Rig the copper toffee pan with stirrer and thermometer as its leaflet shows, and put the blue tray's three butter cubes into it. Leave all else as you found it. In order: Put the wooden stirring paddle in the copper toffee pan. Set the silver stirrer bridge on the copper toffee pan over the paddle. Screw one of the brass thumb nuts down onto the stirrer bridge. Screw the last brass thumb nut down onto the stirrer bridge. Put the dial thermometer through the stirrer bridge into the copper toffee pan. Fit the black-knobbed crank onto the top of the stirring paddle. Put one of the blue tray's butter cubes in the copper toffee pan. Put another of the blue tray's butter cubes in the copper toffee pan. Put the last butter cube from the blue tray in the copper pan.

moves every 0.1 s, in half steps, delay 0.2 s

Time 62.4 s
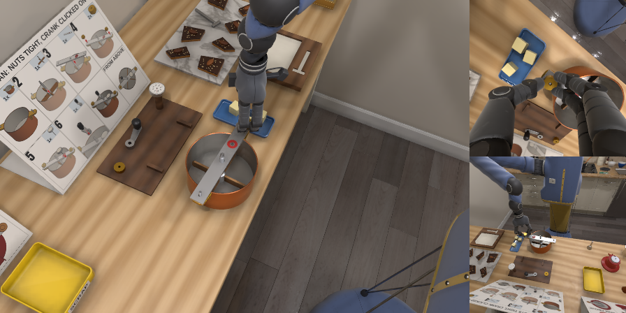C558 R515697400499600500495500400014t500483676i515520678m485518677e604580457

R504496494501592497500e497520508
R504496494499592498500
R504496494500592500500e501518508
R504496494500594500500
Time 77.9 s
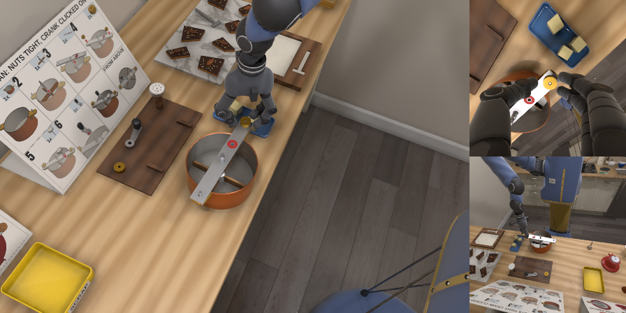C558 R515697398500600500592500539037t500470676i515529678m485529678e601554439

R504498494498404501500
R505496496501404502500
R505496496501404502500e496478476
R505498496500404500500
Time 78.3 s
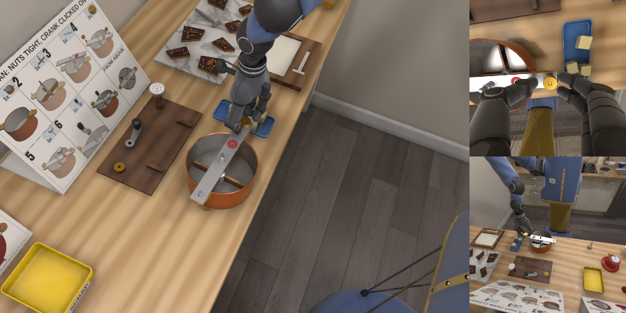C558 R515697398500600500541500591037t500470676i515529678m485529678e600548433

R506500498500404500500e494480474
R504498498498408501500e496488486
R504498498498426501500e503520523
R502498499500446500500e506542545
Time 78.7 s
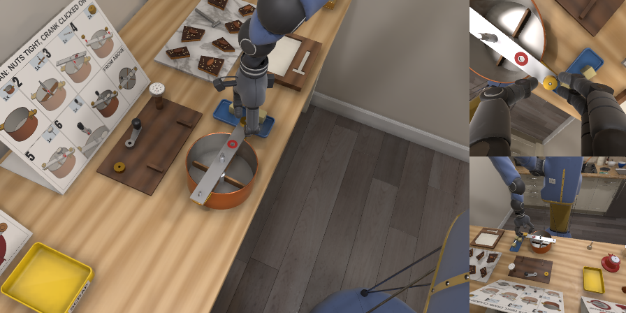C558 R516697398500600500470500595037t500470676i515529678m485529678e599543428

R503500501500472500500
hold
hold
hold
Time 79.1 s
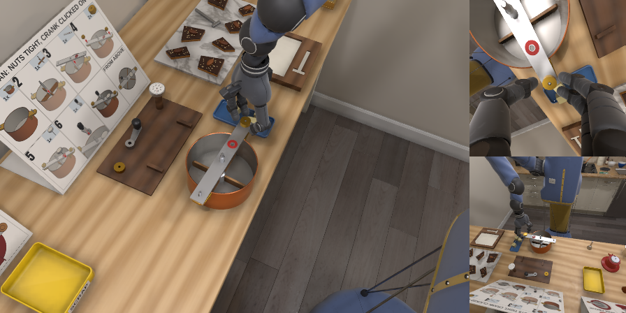C558 R516697398500600500447501585037t500470676i515529678m485529678e601548433

hold
hold
R502500499
hold
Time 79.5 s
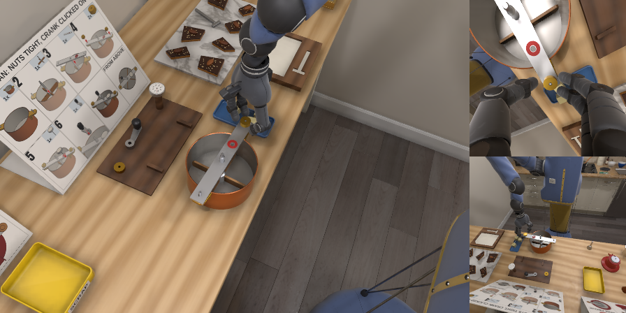C558 R516697398500600500447500585037t500470676i515529678m485529678e601548433

hold
Rt500501500i500499500m500499500
Rt500504500i500496500m500496500
hold
Rt500504500i500496500m500496500
Rt500504500i500496500m500496500
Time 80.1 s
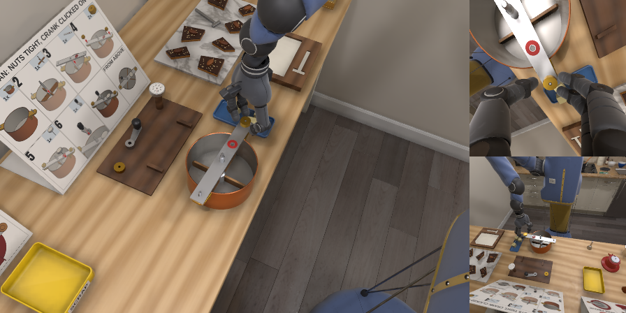C558 R516697398500600500447500585032t500472676i515527678m485527678e601548433

Rt500504500i500496500m500496500
Rt500504500i500496500m500496500
Rt500504500i500495500m500496500
Rt500504500i500501500m500496500
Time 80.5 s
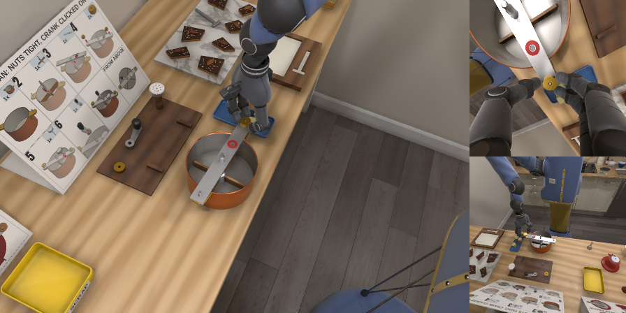C558 R516697398500600500447500585023t500477676i515523678m485523678e601548433

Rt500504500i500501500m500496500
Rt500501500i500498499m500499500
Rt500507497i500491497m500495498
R499498498t500512495i500486496m500491496
R499498498500516500500i500488496e500530526
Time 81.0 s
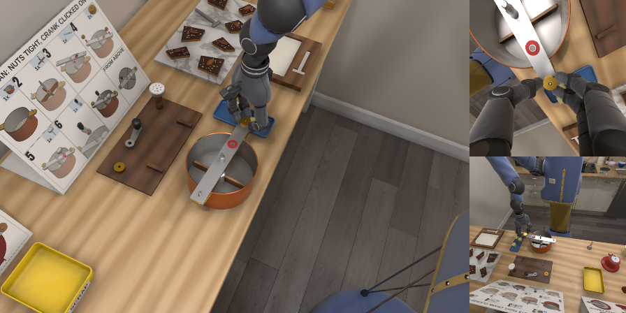C558 R516697398500600500447500585019t500480677i515522678m485520678e601548433

R498496496502540499500t500513495i500488497m500491497e503560553
R498498496500562500500t500514494i500487496m500490497e505590574
R497498497500582500500t500516493i500486495m500489496e502590566
R497498497502592499500t500518492i500486495m500488496
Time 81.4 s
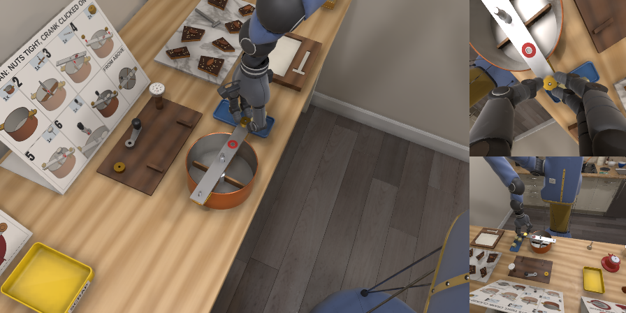C558 R516697398500600500466500594015t500482676i515519678m485518677e602559443

R496498495502596499500m500489496
R495498498500598500500
R496498500500600500500
R496498500500598500500e498524510
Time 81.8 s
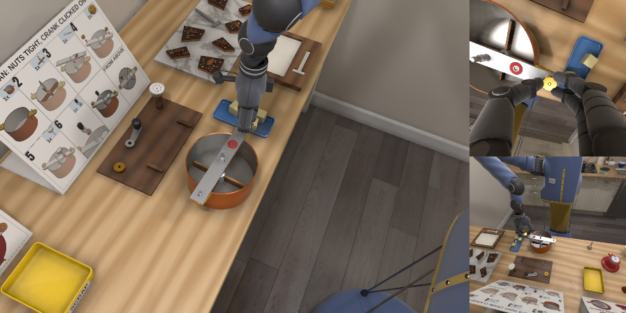C558 R516697398500600500535500594014t500482676i515519677m485517677e602569450

R496498502499596498500
R496498502499596498500
R499498503502596499500e499512507
R499498503502590499500e500500500
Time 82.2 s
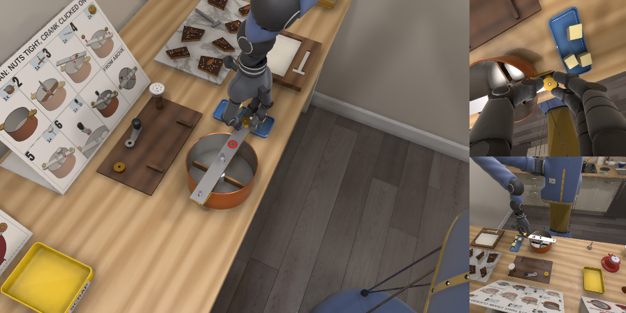C558 R515697398500600499589500545014t500482676i515519677m485517677e602575453

R499498503502588499500
R501498502500592500500
R501498502500594500500e504522514
R503498503502592499500
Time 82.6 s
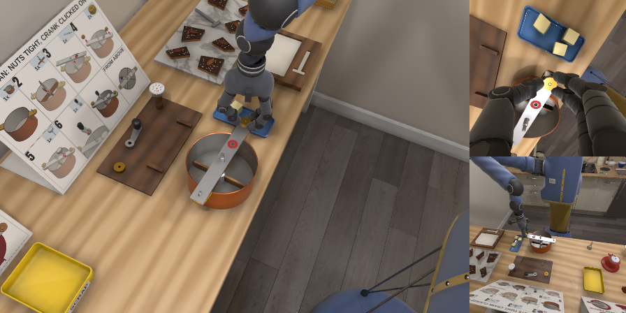C558 R515698399500600500597500477014t500482676i515519677m485517677e602577454

R503498501502592499500
R503498501500594500500e505520513
R504498500500594500500
R504498500502594499500
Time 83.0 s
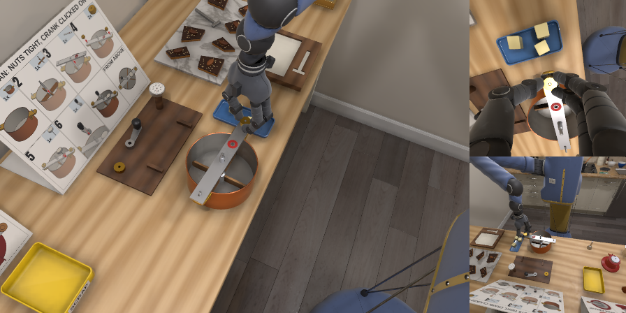C558 R515698400500600500558500419014t500482676i515519677m485518677e603580456

R504498498502594499500e502522510
R504498498500590500500t500516493m500486495e502510506
R503498497500574500500e502484495
R501498497502560499500e499460481
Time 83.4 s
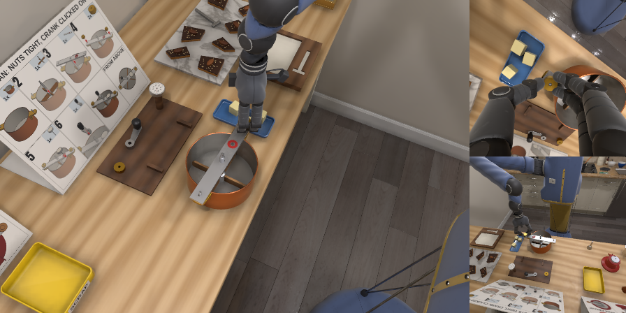C558 R516698400500600500491500400014t500483675i515518677m485520678e604584458

R501498497502554499500i500488495m500484494e499464483
R501498497502552499500
R501498497500554500500e499506503
R499498498500554500500
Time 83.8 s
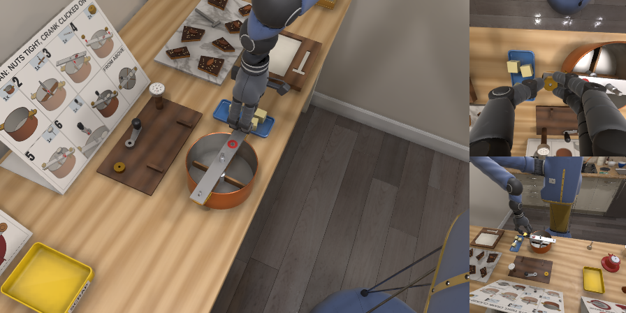C558 R517697400500600500448500415014t500483676i515518677m485521678e603578455

R499498498500554500500i500492497
R501498497502554499500
R502498499502552499500i500497499e496508502
R499498498500554500500e498494496
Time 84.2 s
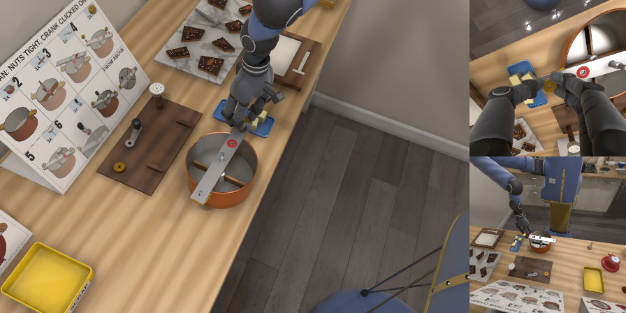C558 R517697399499600500419500442013t500483675i515512676m485524678e603580456

R499498498499554498500i500499500m500480494
R502498499499548498500m500478493e497504499
R503500501502528499500
R503500501502510499500
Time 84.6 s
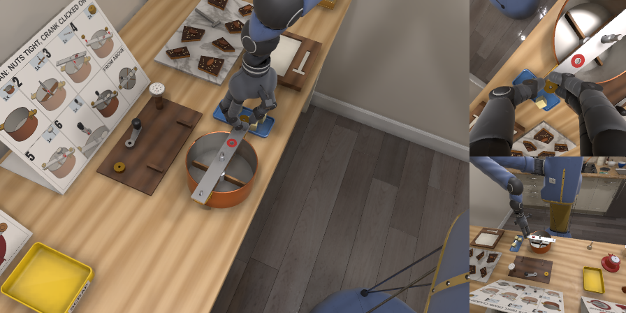C558 R517697399500600500403500477011t500485675i515510675m485525678e603579456

hold
hold
Rt500510496m500484495
Rt500503499m500495499
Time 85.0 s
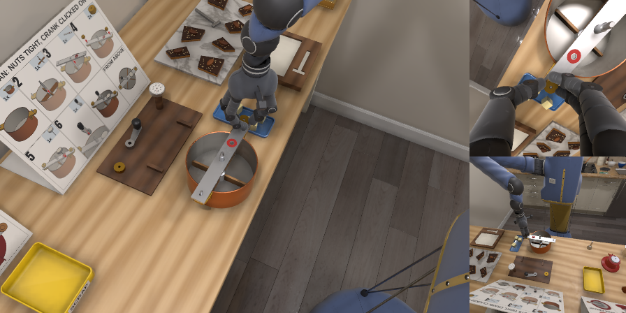C558 R517697399499600500401499486012t500485675i515510676m485526679e603579456

Rt500499500i500501500m500501500
Rt500498500i500502500m500502500
Rt500496500i500504500m500502500
Rt500494500i500506500m500503499
Rt500487501i500519502m500509499
Rt500488501i500522502m500509499
Rt500491501i500521502m500504500
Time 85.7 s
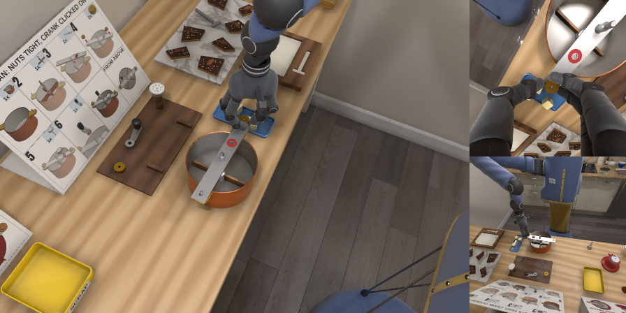C558 R517698399500600500401500486020t500480675i515515675m485530678e603579456

Ri500512502m500497500
Rm500494500
hold
Rt500499500i500501501
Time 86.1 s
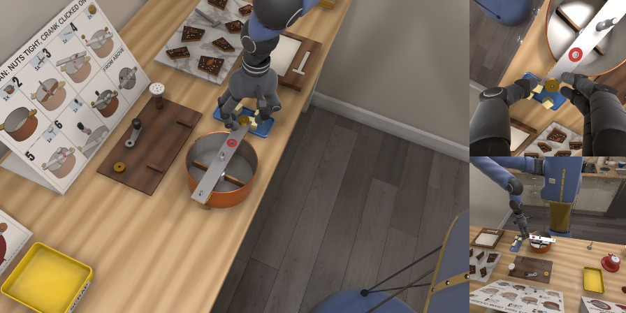C558 R517697399500600500401500486043t500469676i515535678m485534678e603579456

Ri500500501
Ri500499501
R499494498i500498501
R498470496e505476491
R491448493500496500500i500497500e504444474
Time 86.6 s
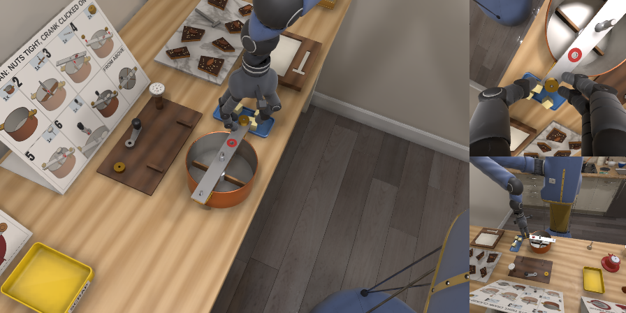C558 R517697399500600500401500486042t500468676i515535679m485531678e604579456

R464448482501480502500i500497499e484446463
R438464472503464507500e464470461
R432484472506452510500e463486468
R436492477509448516500e471506484
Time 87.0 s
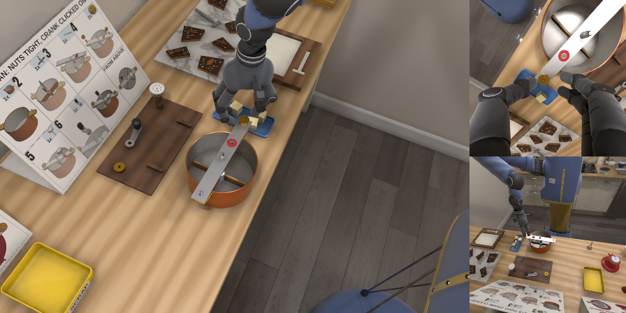C558 R509688396497600501404498471041t500468676i515531678m485531678e600568448

R442494477510446520500
R450496480513446521500
R452494479513446521500
R452496479515446520500
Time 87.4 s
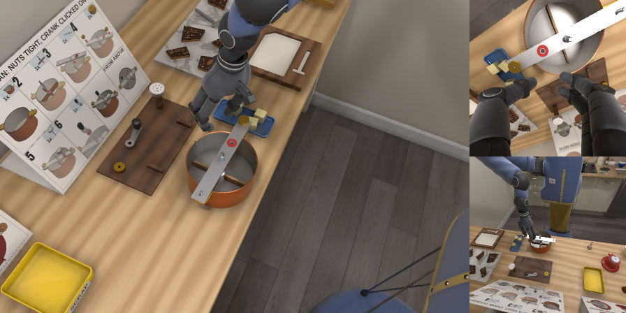C558 R495687392484599505424491435041t500468676i515531678m485531678e595568444

R453496481519448520500e489494489
R451496482519448518500e488492488
R451496482520446516500e488496488
R451498482521446513500e483500485
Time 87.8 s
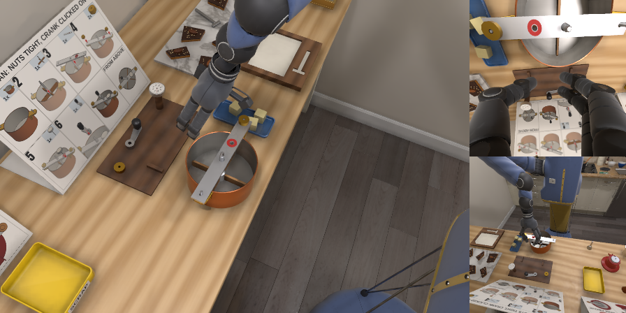C558 R484686389469595508458494410041t500468676i515531678m485531678e592565441

R452498483523448508500e479498481
R452496483523446503500e475496478
R451498482521446498500e468496470
R449500482518448492500e460496461
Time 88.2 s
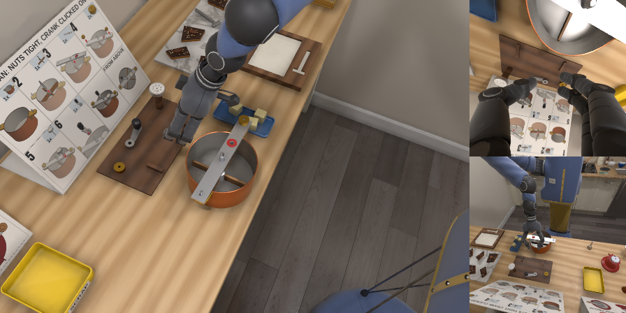C558 R472686385461592509498509400041t500468676i515531678m485531678e587564435

R447502483518448486500e452500453
R448504485514448481500e447502446
R448506485513448479500e443502437
R450508484510448478500e438508431
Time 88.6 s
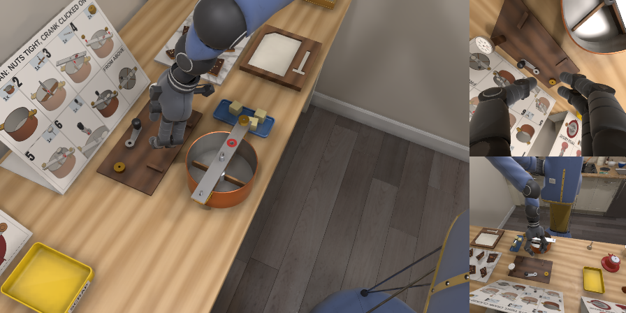C558 R461687382468595506539519410041t500468676i515531678m485531678e577562424

R450512484508448477500e434520430
R448516485508448477500e428538433
R450524484506446478500e425558436
R450534484504446479500e425572436
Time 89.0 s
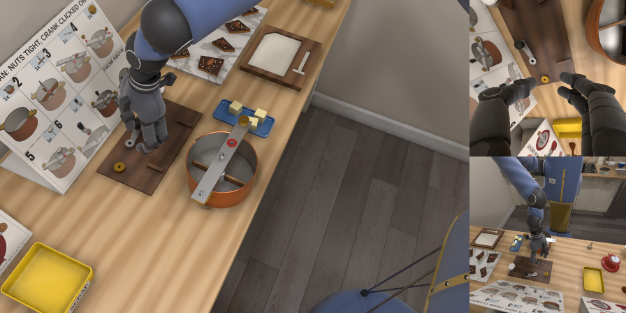C558 R450690379484599502574513434041t500468676i515531678m485531678e563565409

R454544484502446484500e425578434
R458552483501450487500e436582440
R470552486501460493500e447580457
R483546490501472497500e464566476
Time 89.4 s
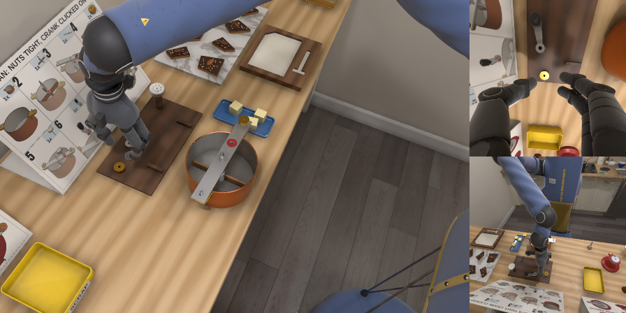C558 R439700376498600499595501470041t500468676i515531678m485531678e548581396

R494524496502486499500e481538486
hold
hold
hold
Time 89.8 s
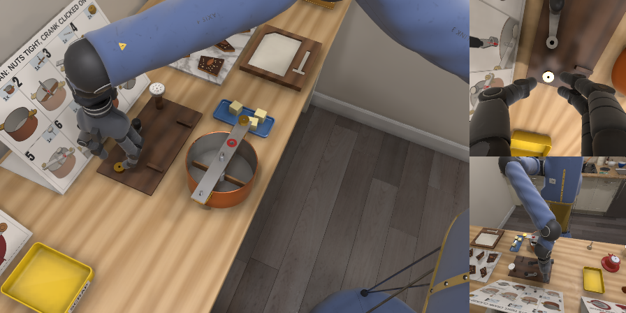C558 R437707375500600499599500483041t500468676i515531678m485531678e544588393

hold
R500510496
R500518494
R500516494
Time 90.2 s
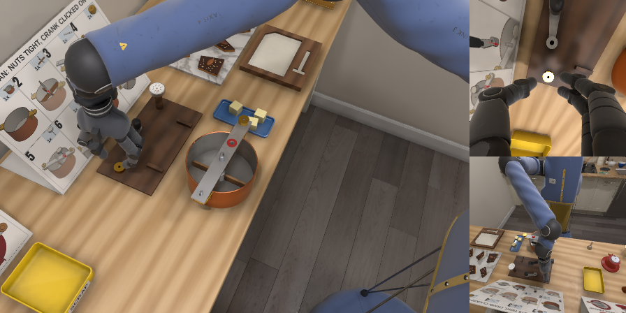C558 R437708375500600500598500483041t500468676i515531678m485531678e543589393

R500510496
R501518497
R503528497
R501530497
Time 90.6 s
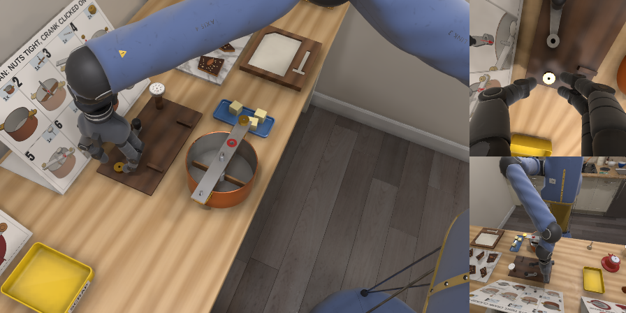C558 R436712375500600500598500483041t500468676i515531678m485531678e542592393

R501524497
R501512497
hold
hold
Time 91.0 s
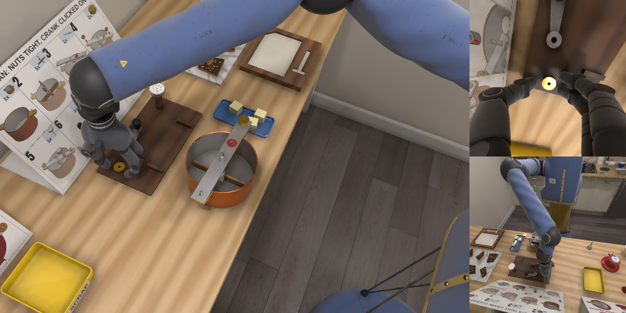C558 R436718375500600500598500483041t500468676i515531678m485531678e542595393

hold
hold
Rt500504500i500495500m500495500
hold
Rt500504500i500495500
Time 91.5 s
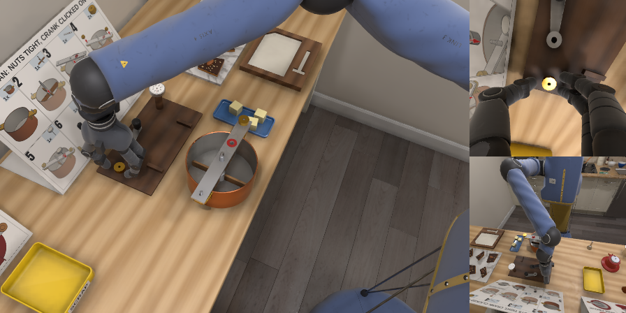C558 R436718375500600500598500483039t500469676i515530678m485530678e542595393

Rt500504500i500495500m500495500
Rt500504500i500495500m500495500
Rt500504500i500495500
Rt500504500i500495500m500495500
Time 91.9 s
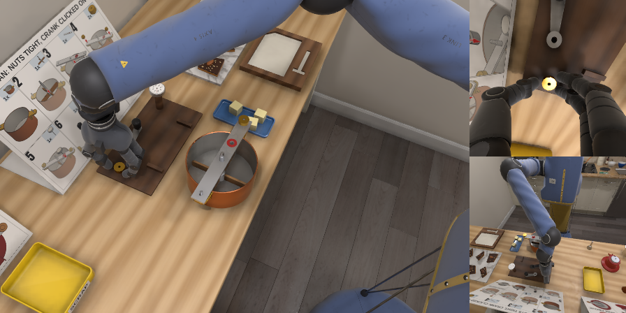C558 R436718375500600500598500483027t500474676i515524678m485524678e542595393

Rt500504500i500495500m500495500
Rt500504500i500495500
Rt500504500i500495500m500495500
Rt500501499i500498499m500498499
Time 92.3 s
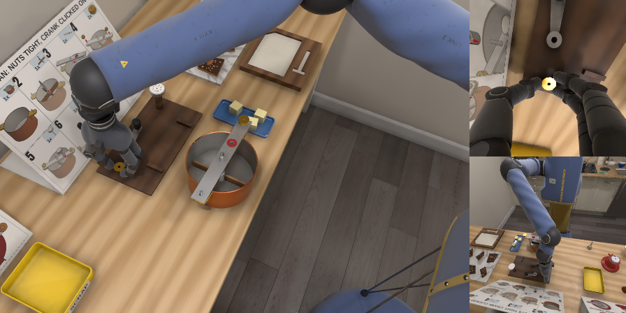C558 R436718375500600500598500483018t500479676i515519678m485519678e542595393

Rt500506498i500495498m500495498
Rt500511495i500491496m500491496
Rt500513495
Ri500490497m500490497
Rt500512496
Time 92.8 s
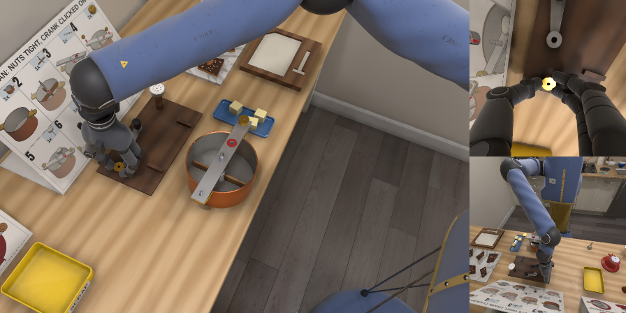C558 R436718375500600500598500483015t500480676i515517678m485517677e542595393

hold
hold
hold
hold
hold
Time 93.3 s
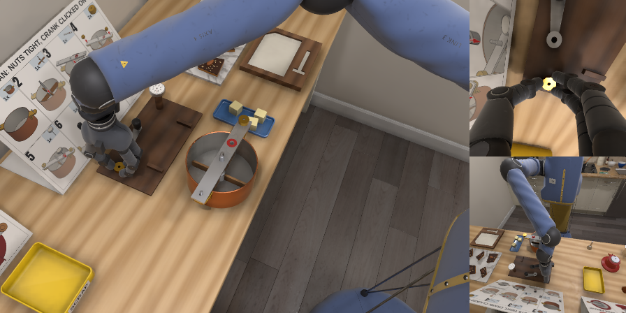C558 R436718375500600500598500483015t500480676i515517678m485517678e542595393

hold
R503496497
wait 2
R501498497
R501496497
R501488497
R501476497
R501464497
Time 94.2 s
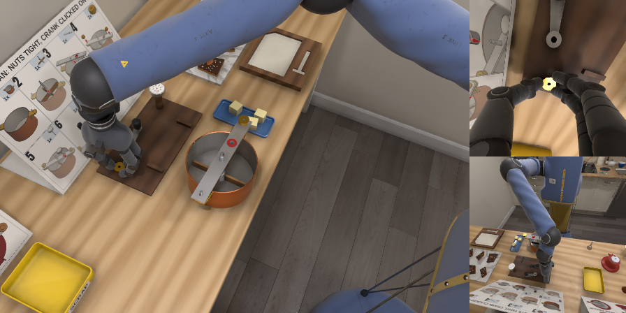C558 R437717375500600500598500483015t500480676i515517678m485517678e542595393

R503460497
R501474497
hold
R501498497
